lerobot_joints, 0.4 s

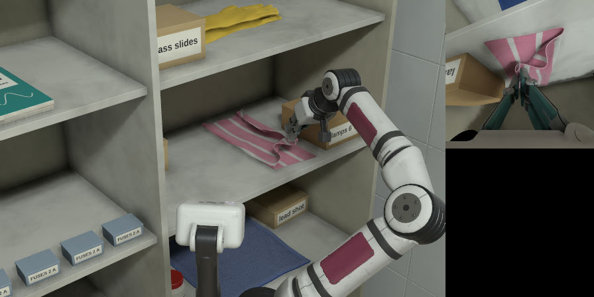R joints -44 -50 -56 99 -36 67 3, 621 -356 1187, 66 -8 -75, 27 95 13, 2. Torso joints 267. Camera -438 728 1953, 68 -55 -48, -63 -77 -1
{"j1.pos": -44.3, "j2.pos": -50.1, "j3.pos": -56.3, "j4.pos": 99.2, "j5.pos": -36.2, "j6.pos": 67.2, "j7.pos": 2.6, "grip.pos": 1, "t1.pos": 267.5}

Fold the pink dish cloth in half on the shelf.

{"j1.pos": -45.1, "j2.pos": -50.5, "j3.pos": -56.8, "j4.pos": 98.4, "j5.pos": -36.0, "j6.pos": 69.0, "j7.pos": 0.8, "grip.pos": 0, "t1.pos": 267.5}
